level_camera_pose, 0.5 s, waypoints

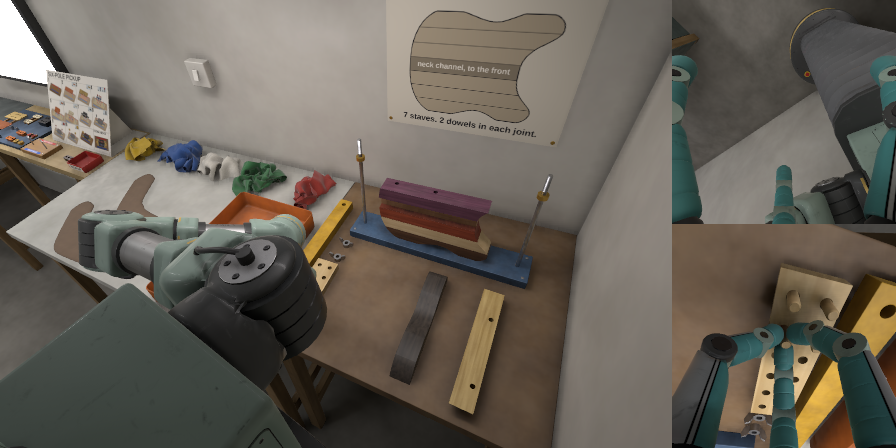R -161 745 492, 0 100 0, -74 0 68, 5, tips 0 -9 146, 10 6 146, -10 6 146. L -574 255 75, 0 100 0, 60 0 80, 142, tips 0 82 147, 71 -41 147, -71 -41 147. Base. Camera 787, -8 70 71, 99 11 0
R460686373500600500426500568005t500500500i500500500m500500500 L356564269500600500560500580142t500500500i500500500m500500500 B500500500

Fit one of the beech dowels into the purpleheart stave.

R460679373500600500426500568000t500511494i486492491m515491490
